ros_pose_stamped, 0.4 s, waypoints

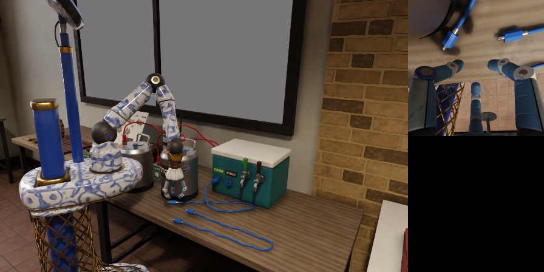R 354 -98 94, -4 2 -100, -19 -98 -1, 45, tips 0 -31 147, 26 15 146, -26 15 146. Base. Camera -65 -1329 752, 41 87 -26, 91 -42 1
pose: {position: {x: 0.3539, y: -0.0983, z: 0.0935}, orientation: {x: -0.995, y: 0.096, z: 0.020, w: 0.009}}
gripper: {position: 0.0447}
thumb: {thumb_x: 0.0000, thumb_y: -0.0305, thumb_z: 0.1466}
index: {index_x: 0.0264, index_y: 0.0152, index_z: 0.1465}
middle: {middle_x: -0.0262, middle_y: 0.0148, middle_z: 0.1462}
base: {forward: 0.0000, left: 0.0000, turn_left: 0.000}

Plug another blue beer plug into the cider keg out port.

pose: {position: {x: 0.3530, y: -0.0965, z: 0.0797}, orientation: {x: -0.995, y: 0.101, z: 0.021, w: 0.007}}
gripper: {position: 0.0446}
thumb: {thumb_x: 0.0000, thumb_y: -0.0310, thumb_z: 0.1467}
index: {index_x: 0.0267, index_y: 0.0147, index_z: 0.1461}
middle: {middle_x: -0.0263, middle_y: 0.0148, middle_z: 0.1462}
base: {forward: 0.0001, left: 0.0001, turn_left: 0.000}
